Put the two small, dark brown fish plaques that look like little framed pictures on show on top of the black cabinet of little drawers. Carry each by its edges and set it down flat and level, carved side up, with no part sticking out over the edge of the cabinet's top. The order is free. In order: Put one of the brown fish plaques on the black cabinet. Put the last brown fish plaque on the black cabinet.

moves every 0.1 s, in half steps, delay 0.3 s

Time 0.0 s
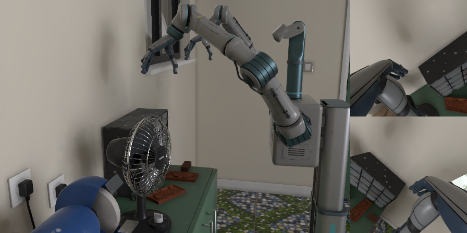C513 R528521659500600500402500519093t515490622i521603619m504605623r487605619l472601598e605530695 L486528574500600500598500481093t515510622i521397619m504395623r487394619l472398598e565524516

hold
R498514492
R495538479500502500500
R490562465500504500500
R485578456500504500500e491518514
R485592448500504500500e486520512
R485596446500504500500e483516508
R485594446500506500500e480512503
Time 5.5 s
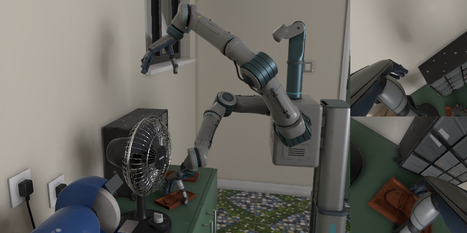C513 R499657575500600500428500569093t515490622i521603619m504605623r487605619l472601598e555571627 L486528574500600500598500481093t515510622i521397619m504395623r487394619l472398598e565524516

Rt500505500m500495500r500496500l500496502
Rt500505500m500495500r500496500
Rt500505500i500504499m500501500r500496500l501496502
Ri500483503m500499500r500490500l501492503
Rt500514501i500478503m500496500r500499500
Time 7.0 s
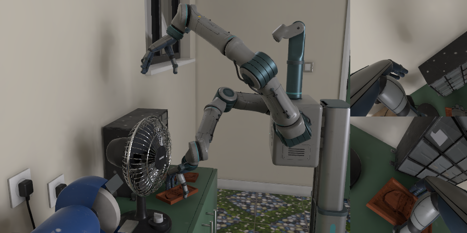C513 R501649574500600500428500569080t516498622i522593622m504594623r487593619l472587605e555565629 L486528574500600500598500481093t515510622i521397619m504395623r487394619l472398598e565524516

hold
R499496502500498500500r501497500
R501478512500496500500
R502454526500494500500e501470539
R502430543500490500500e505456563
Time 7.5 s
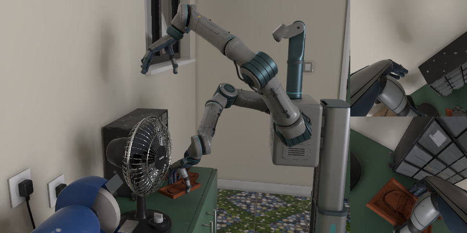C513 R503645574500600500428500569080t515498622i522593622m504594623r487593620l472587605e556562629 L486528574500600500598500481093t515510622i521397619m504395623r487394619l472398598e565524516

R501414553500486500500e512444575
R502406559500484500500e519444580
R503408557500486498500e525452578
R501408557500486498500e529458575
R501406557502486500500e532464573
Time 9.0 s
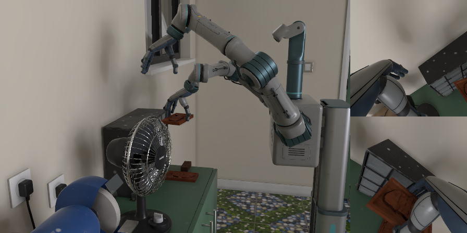C513 R501580616500600500408500538080t515498622i522593622m504594623r488593619l472587605e575539679 L486528574500600500598500481093t515510622i521397619m504395623r487394619l472398598e565524516

R420490569500492500500e479528499
R415500566500494500500e472528486
R415506564500494502500e468528479
R418512559500494502500e469528475
R437526544500496502500e475526481
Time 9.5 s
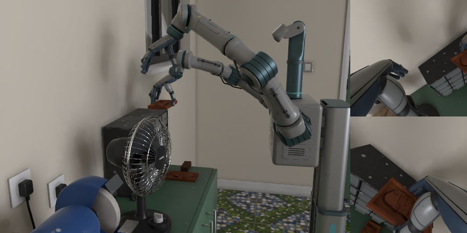C513 R484570637501600500404501528080t515498622i522593622m504594623r488594619l472587605e573546684 L486528574500600500598500481093t515510622i521397619m504395623r487394619l472398598e565524516

R458540529t501526499i498482501r499496501
R477542514
R492538502500498502500
R500528500r500497500
R501520498
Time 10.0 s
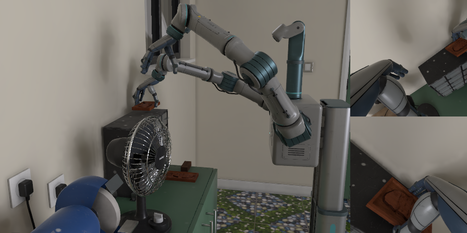C513 R465575652501600500403501524080t515498622i521593622m504594623r488593619l472587605e566553679 L486528574500600500598500481093t515510622i521397619m504395623r487394619l472398598e565524516

R500510500
R500508500
hold
hold
Rt500519500i500487501m501497500 L505520511500510500500
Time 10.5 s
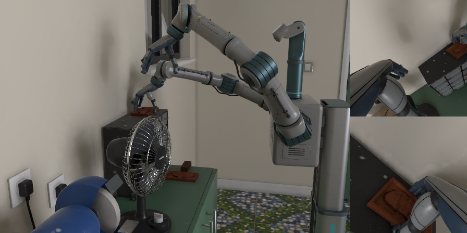C513 R464582652500600500403500523080t515499622i520594621m504594623r487594619l472587605e566555681 L487528574500600500598500481093t515510622i521397619m504395623r487394619l472398598e565524516

R500506498t500506501i500496501m500499500r500499500 L510544522500520500500
R500490498t500499500i500501500m500501500r500501500l500501500 L514564532500528500500
R502470500t500497500i500503500m500503500r500503500l500503499 L515576537500534500500
R513442503t500495500i500504499m500505500l500505498e505482495 L520582540500538500500e479540466
R530426505t500492500i500513496m500510500r500508501l500514494e513476503 L522580540500538500500e476542471
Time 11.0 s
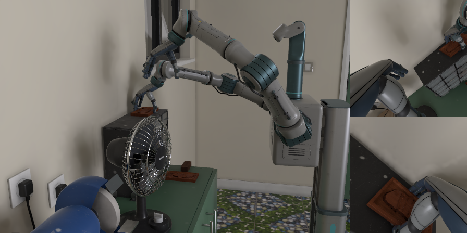C513 R464581652500600500403500523082t515498622i521595621m504595623r487594619l472587605e566555681 L488535577499600500596501471093t515510622i521397619m504395623r487394619l472398598e565526513

R561438512t500495500i500509497m500508500r501507501e535476535 L522580540501538498500e478540478
R587458520i500504499l500507496e557482564 L520582540501538498500e477538483
R603472525r501504499l500503498e567488574 L521582544500538500500e476538487
R605480524i500498501e570494568 L521580544500538500500
R605484524r500502499l500500501e572498559 L520582540501538498500
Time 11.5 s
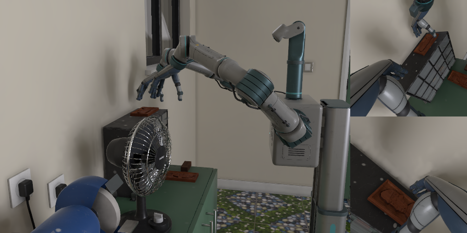C513 R471568653500600500403500523093t515490622i521606618m504604623r487602620l472599600e570550683 L493555587500600500581500442093t515510622i521397619m504395623r487394619l472398598e560536505

R602482521e570502551 L520584538502538500500
R584486517l500500501 L520582540500538500500
R561490514 L518582541500538500500
R531496509 L518584541500538500500
L518584541500538498500
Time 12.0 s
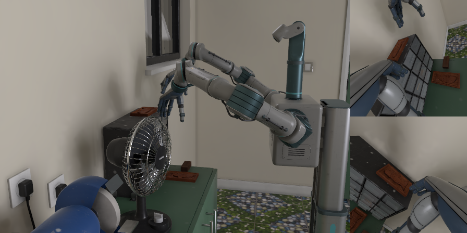C513 R501561660499600500403499523093t515490622i521604619m504605623r488606619l472601599e590549701 L499580600500600500552500414093t515510622i521397619m504395623r487394619l472398598e553546504

R500502498 L518582541501538498500e466542523
L518582541502538500500e467548524
L520582540500538500500e468546530
L521584542500538500500e468546539
L513586546502534500500e470548544
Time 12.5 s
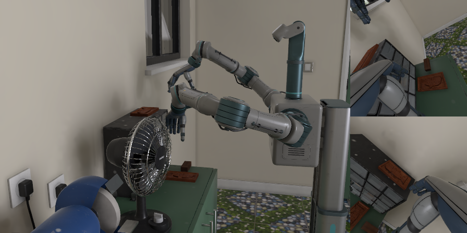C513 R507560661500600500403500523093t515490622i521604619m504605623r488606619l472601599e596549704 L505603612500600500517500402093t515510622i521397619m504395623r487394619l472398598e544556509

L507592548502530500500e471554550
L499594548500524500500e474552556
L493594547500518500500e480552554
L489582542500512502500e484548553
L488568534500508502500
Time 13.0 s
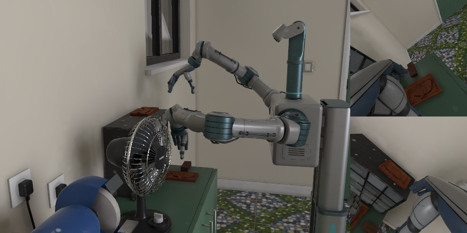C513 R507560661500600500403500523093t515490622i521604619m504605623r488606619l472601599e596549704 L509628624501600500484500401093t515510622i521397619m504395623r487394619l472398598e536569520

L488552526
L492536518
L496518509
L499506502500502500500
hold
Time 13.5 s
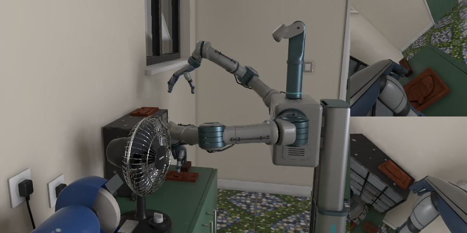C513 R507560661500600500403500523093t515490622i521604619m504605623r488606619l472601599e596549704 L506647634500600500476500403093t515510622i521397619m504395623r487394619l472398598e532581534

hold
L502514500
L504530501
L504534501
L502532501
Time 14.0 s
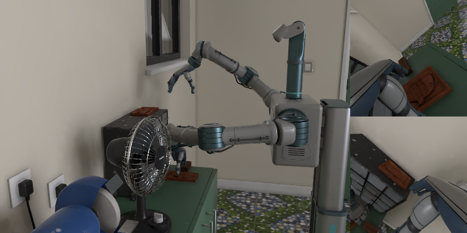C513 R507560661500600500403500523093t515490622i521604619m504605623r488606619l472601599e596549704 L506648635500600500475500403093t515510622i521397619m504395623r487394619l472398598e532582536

L502526500
L502520500
L500510500
hold
hold
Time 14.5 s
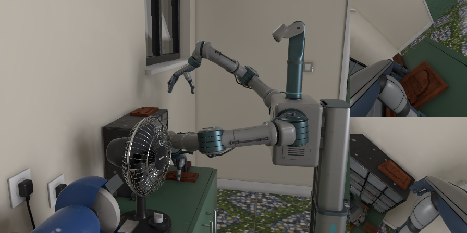C513 R507560661500600500403500523093t515490622i521604619m504605623r488606619l472601599e596549704 L507656635500600500475500403093t515510622i521397619m504395623r487394619l472398598e532586537

Lt500495500i500504501m500505500r500505500l500503502
hold
Lt500495500m500505500r500505500l500503502
Lt500495500i500498499m500505500r500504500l500504502
Lt500495500m500505500r500505500
Lt500495500m500505500l500503502
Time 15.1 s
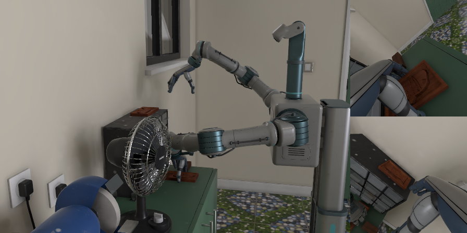C513 R507560661500600500403500523093t515490622i521604619m504605623r488606619l472601599e596549704 L507658635500600500475500403091t515506622i521399620m504399623r488399620l472401600e532587537

Lt500495500i500499500m500505500r500504500
Li500501501m500501500r500501500
Lt500487501i500506502m500503500r500501500
Lt500478500i500510503m500506500r500503500
Lt501475500i500510503m500507501
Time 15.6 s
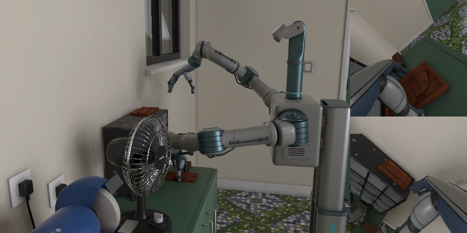C513 R507560661500600500403500523093t515490622i521604619m504605623r488606619l472601599e596549704 L507658635500600499475499403086t515502622i521397619m504404623r488404619l472405602e532586537

L502490501t500476499i500508502m500510500r500505501l500501500
L504476501t500475499i499509502m500511500r500506501l500502501e502496489
L516460496
L531452491r501505501
L533454490i500508502m501510500
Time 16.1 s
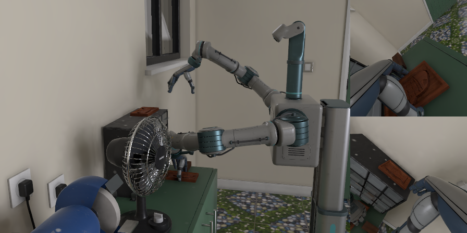C513 R507560661500600500403500523093t515490622i521604619m504605623r488606619l472601599e596549704 L507657635500600499475499403081t516499622i521402621m504403623r487404619l472406602e532586537

L527464493
L514482497
L504494499
hold
L500500500
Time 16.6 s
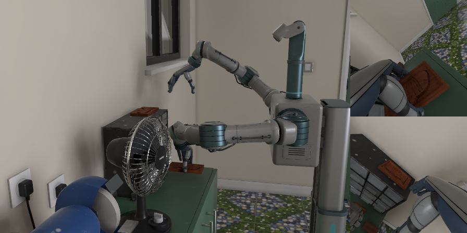C513 R508560661500600500403500523093t515490622i521604619m504605623r488606619l472601599e596549704 L514645633500600500475500403081t516499622i521403621m504404623r488404620l472407603e532579531

L500496498500498500500
L504478491500494500500t498475498r500504501
L508456482500486500500
L512430472500478500500e514452455
L510410467500472500500e521442450
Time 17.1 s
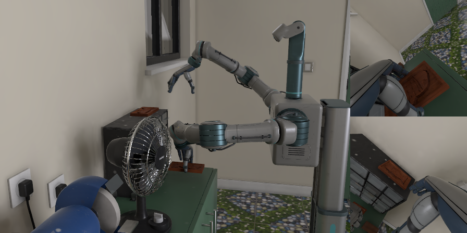C513 R507560661500600500403500523093t515490622i521604619m504605623r488606619l472601599e596549704 L514644632500600500476500403081t516499622i521403621m504404623r488404620l472407603e532579531

L504400464500470500500e526436453
L498398466500470500500t500475498r501503500e529436458
L492398469500470500500e531440466
L487396470498470500500e530446472
L483396471498470499500r500505501
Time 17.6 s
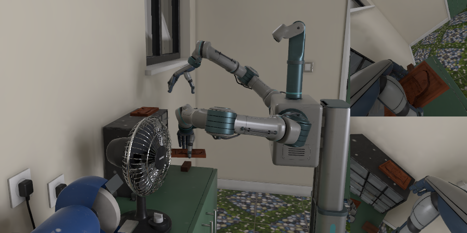C513 R507560661500600500403500523093t515490622i521604619m504605623r488606619l472601599e596549704 L516622624500600500500500400081t515499622i521403621m504404623r487404620l472407603e537565519

L483398471500472498500
L483396471500470500500
L481398472500470500500e531458491
L471408474500468500500e524464498
L457420477498466500500e519464510
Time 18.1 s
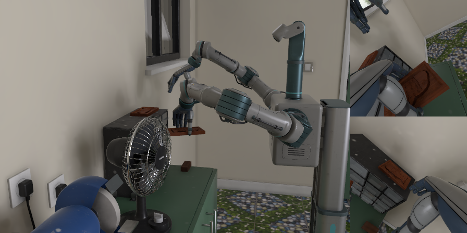C513 R507560661500600500403500523093t515490622i521604619m504605623r488606619l472601599e596549704 L511594616500600500528500404080t515499622i521402621m504404623r487404620l472408603e545550511

L445438485498464500500e511466520
L435458493500462500500e503474530
L421478498500462500500e495480538
L416494502498464500500e488486546
L412502503499464502500e486488551
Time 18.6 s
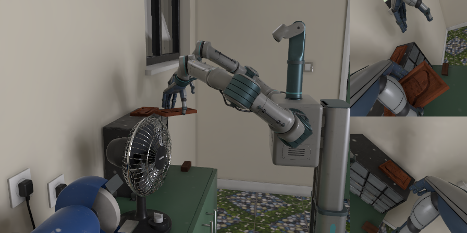C513 R508560661500600500403500523093t515490622i521604619m504605623r488606619l472601599e596549704 L500572610501600500558500418080t515499622i521402621m504404623r487404620l472407603e552540512

L411504505500462502500e485494555
L409506506500462502500e481498564
R500500500 L411506505499462502500e480504571
L413506505500464502500
L417510506500466502500
